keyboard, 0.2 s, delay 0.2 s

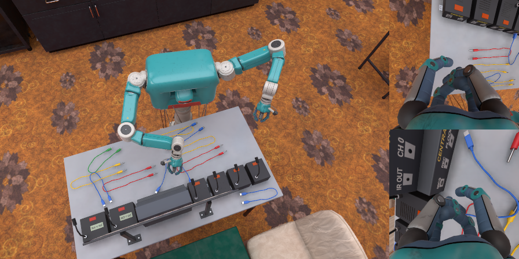R -102 1541 517, -13 87 -48, 19 50 85, 0, tips 0 15 98, 12 0 123, 0 -15 76, -12 0 123. L 401 1366 785, -11 91 -40, -24 -42 -88, 0, tips 0 -15 99, 12 0 123, 0 15 77, -12 0 123. Base. Camera 1659, 1 88 47, 100 -1 0

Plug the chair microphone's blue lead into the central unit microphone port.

R> a24 f21 s7 e3 thumb 0 0 -1
